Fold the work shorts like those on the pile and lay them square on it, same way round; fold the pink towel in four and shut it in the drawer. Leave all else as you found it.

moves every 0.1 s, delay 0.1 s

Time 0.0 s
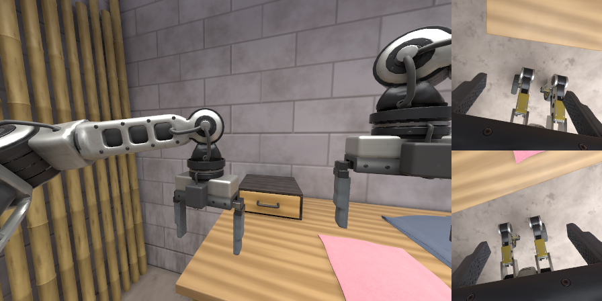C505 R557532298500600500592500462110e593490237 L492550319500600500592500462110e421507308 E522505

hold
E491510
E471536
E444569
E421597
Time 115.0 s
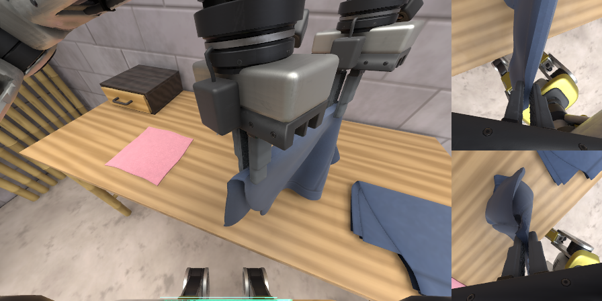C548 R553542311513598483558479421007e604497280 L509542277513598483558478421009e434508305 E500548

R515501482498507497500e509492483 L508502491498507498500
R513501483498506497500e509495485 L507501492498506498500
R509500490 L505500495
R503499497
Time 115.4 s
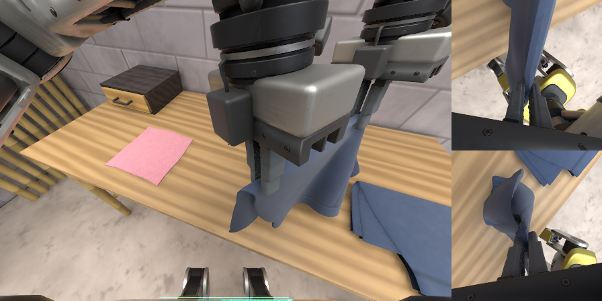C548 R559543304515597479549475417007e608496273 L512543274515597479549474417009e438510306 E500548

L499501500500500500500
L499500500
R500500500500501500500
hold
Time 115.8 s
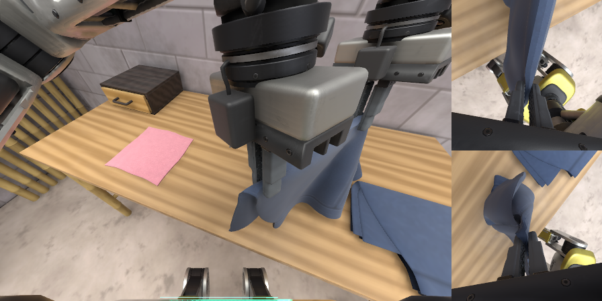C548 R559543303515597479549474417007e609496272 L513543274515597479549474417009e438510306 E500548

R500500500500500500500
R500499500
hold
hold
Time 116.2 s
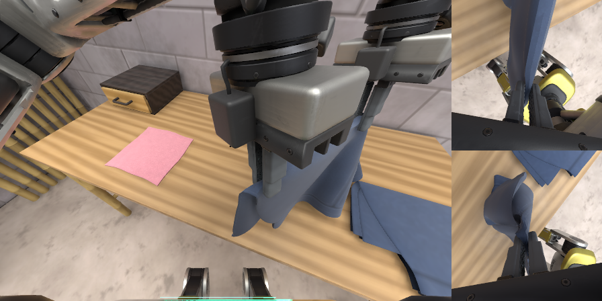C548 R559543303515597479549474417007e609496272 L513543274515597479549474417009e438510306 E500548

hold
hold
hold
hold
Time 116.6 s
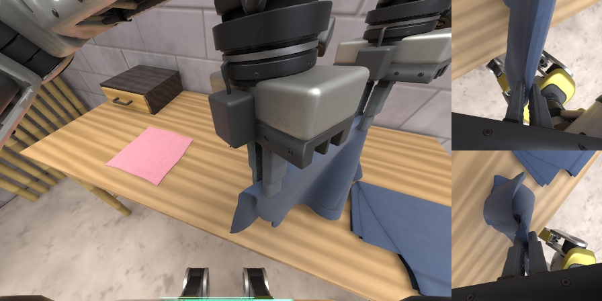C548 R559543303515597479549474417007e609496272 L513543274515597479549474417009e438510306 E500548

hold
hold
hold
hold
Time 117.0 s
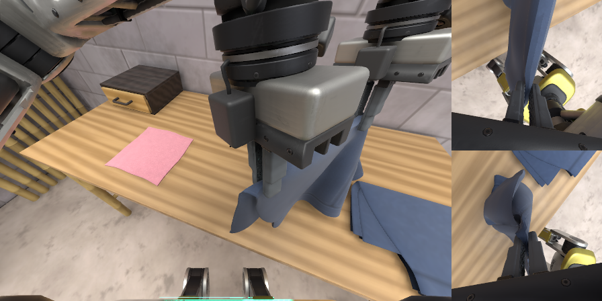C548 R559543303515597479549474417007e609496272 L513543274515597479549474417009e438510306 E500548

hold
hold
hold
hold
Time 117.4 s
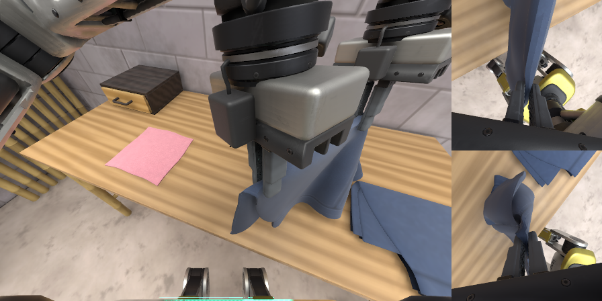C548 R559543303515597479549474417007e609496272 L513543274515597479549474417009e438510306 E500548

hold
hold
hold
hold
hold
